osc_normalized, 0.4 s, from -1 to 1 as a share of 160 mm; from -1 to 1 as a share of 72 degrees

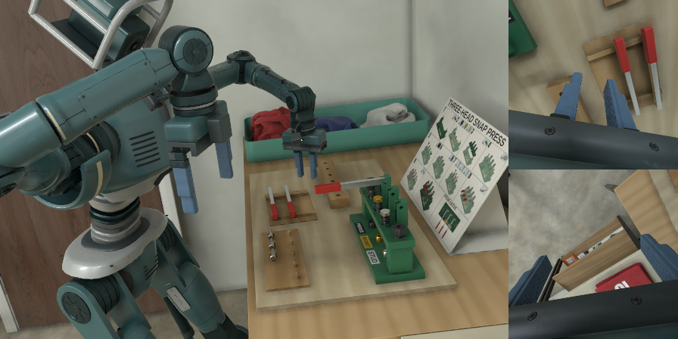R 383 -260 410, 0 0 -100, 0 100 0, 110. L 322 366 149, 0 0 -100, -99 14 0, 29. Base. Camera 763 -889 735, -40 83 -39, 92 38 -12

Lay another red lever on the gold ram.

[0.000, 0.000, 0.000, 0.000, 0.000, 0.000, -1.00, -0.385, 0.218, -0.239, 0.002, -0.004, 0.369, 0.48, 0.000, 0.000, 0.000]
